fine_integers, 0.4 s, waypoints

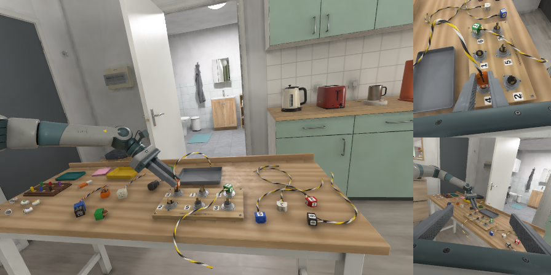R 518 -111 1165, 5 100 -7, 100 -5 0, 128. L 523 575 892, 49 -50 -71, -71 -70 1, 24. Camera 302 -32 1233, 52 81 -28, 82 -56 -12
51778,-11057,116470,-12974,-12383,-12073,12800,52329,57482,89198,24534,-10231,10055,2428

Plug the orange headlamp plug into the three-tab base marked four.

51791,-11059,116464,-12962,-12381,-12084,12800,52335,57407,88776,24533,-10223,10064,19
